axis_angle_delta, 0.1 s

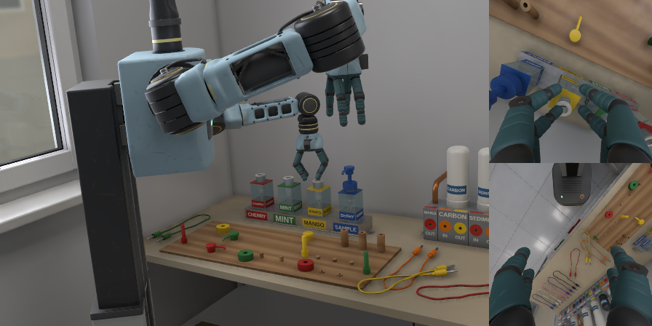R 411 -17 1257, 0 0 -100, 0 100 0, 112, tips 19 -66 131, 19 66 131, -19 66 131, -19 -66 131. L 426 526 983, 1 1 -100, -96 27 -1, 24, tips 19 20 131, 19 -20 131, -19 -20 131, -19 20 131. Base. Camera 112 -1282 1482, 6 97 -24, 99 -8 -8

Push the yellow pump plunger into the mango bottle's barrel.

right position: 0.0 0.0 0.0
left position: -2.7 -6.9 -1.5; rotation: -0.85 0.52 -0.01 0.7; gripper: 2.4; thumb: 0.0 0.0 0.0; middle: 0.0 -0.1 0.0; ring: 0.0 0.0 0.0
base: 0.0 0.0 0.0
